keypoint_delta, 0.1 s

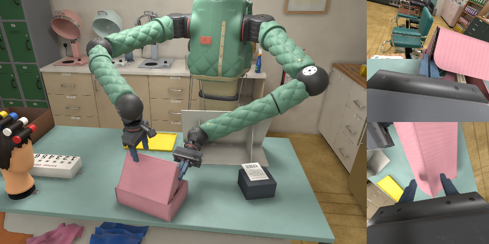R -163 552 839, 7 98 18, -41 20 -89, 60. L -20 629 792, -37 33 -87, -92 -3 38, 2. Base. Camera 1638, 0 45 89, 100 0 0

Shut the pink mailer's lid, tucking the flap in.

R500507500498501495502499503 L500500500504500498496500502 B500500500
